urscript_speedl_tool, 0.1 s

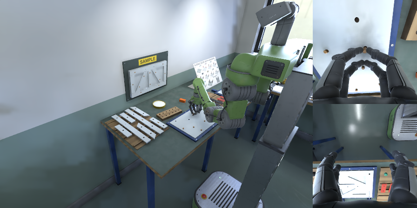R 913 680 1309, 0 100 0, -73 0 -68, 126, tips 18 -74 147, 18 74 147, -18 74 147, -18 -74 147. L 310 767 1158, 0 100 0, -59 0 80, 5, tips 18 10 146, 18 -12 147, -18 -7 146, -18 5 146. Base. Camera 809, 0 51 86, 100 0 0

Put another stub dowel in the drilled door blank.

speedl(in_tool([0.000, 0.000, 0.000, 0.00, 0.00, 0.00]), a=5) # right
rq_move(0) # right
set_thumb([0.000, 0.000, 0.000]) # right
set_index([0.000, 0.000, 0.000]) # right
set_middle([0.000, 0.000, 0.000]) # right
set_ring([0.000, 0.000, 0.000]) # right
speedl(in_tool([0.005, 0.005, 0.015, 0.00, 0.00, 0.00]), a=5) # left
rq_move(255) # left
set_thumb([0.000, 0.000, 0.000]) # left
set_index([0.000, 0.000, 0.000]) # left
set_middle([0.000, 0.000, 0.000]) # left
set_ring([0.000, 0.000, 0.000]) # left
set_base([0.000, 0.000, 0.00])
